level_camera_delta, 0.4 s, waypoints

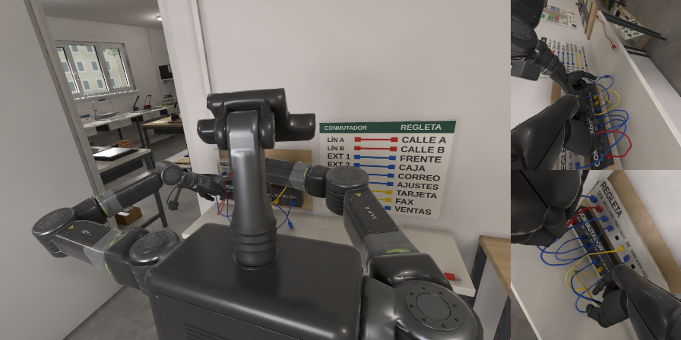R -25 465 846, 21 98 -1, 2 0 100, 9, tips 15 29 124, 15 64 125, 7 44 74, -10 40 66, -21 39 59. L -188 432 860, 4 76 64, -100 0 6, 9, tips 15 -30 124, 15 -64 125, 7 -44 75, -10 -40 66, -21 -39 60. Base. Camera 1456, -4 36 93, 99 10 0

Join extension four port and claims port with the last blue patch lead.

R500505501500500500497t500503500i501497500m500500499r500500499l500500500 L500500500500500500501t500500500i499500500m500500500r500500500l500500500 B500500500
